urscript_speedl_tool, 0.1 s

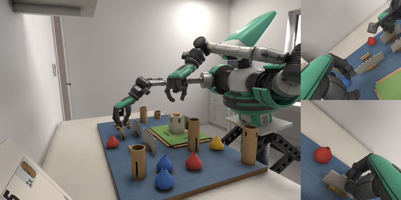R -143 260 826, -8 100 -2, -93 -8 -36, 0, tips 15 40 124, 24 55 125, 6 55 125, -10 40 63, -21 39 57. L 103 119 701, 0 100 0, 94 0 35, 29, tips 15 -25 124, 23 -69 126, 7 -69 125, -10 -40 66, -21 -39 59. Base. Camera 347, 0 18 98, 100 3 0

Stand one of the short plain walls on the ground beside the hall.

speedl(in_tool([0.000, 0.000, 0.000, 0.00, 0.00, 0.00]), a=5) # right
rq_move(255) # right
set_thumb([0.000, 0.000, 0.000]) # right
set_index([0.000, 0.000, 0.000]) # right
set_middle([0.000, 0.000, 0.000]) # right
set_ring([0.000, -0.001, -0.014]) # right
set_little([0.000, 0.000, 0.000]) # right
speedl(in_tool([-0.004, -0.003, 0.003, 0.00, 0.00, 0.00]), a=5) # left
rq_move(176) # left
set_thumb([0.000, 0.000, 0.000]) # left
set_index([0.000, 0.000, 0.000]) # left
set_middle([0.000, 0.000, 0.000]) # left
set_ring([0.000, 0.000, 0.000]) # left
set_little([0.000, 0.000, 0.000]) # left
set_base([0.000, 0.000, 0.00])
